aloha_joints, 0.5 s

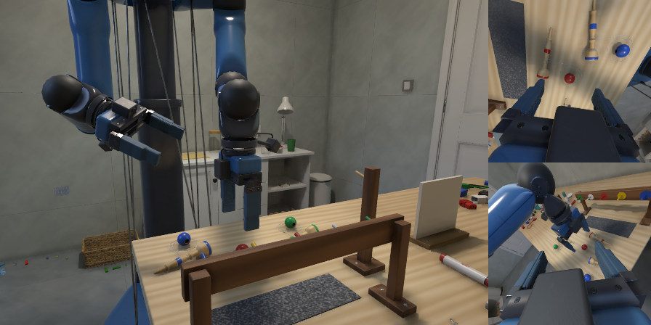R joints 11 -6 112 59 -79 -44, 497 -105 236, 48 77 -42, 70 -63 -34, 94. L joints -22 32 59 0 -91 -68, 581 14 98, 0 0 -100, -100 0 0, 94. Torso joints 738. Base. Camera 1091 -230 320, -88 44 -20, 45 89 0
[-0.384, 0.552, 1.038, -0.002, -1.588, -1.183, 1.00, 0.194, -0.101, 1.957, 1.038, -1.377, -0.762, 1.00, 0.738, 0.000, 0.000, 0.000]

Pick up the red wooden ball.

[-0.384, 0.548, 1.065, -0.002, -1.611, -1.182, 1.00, 0.196, -0.098, 1.976, 1.035, -1.390, -0.744, 1.00, 0.711, 0.000, 0.000, 0.000]
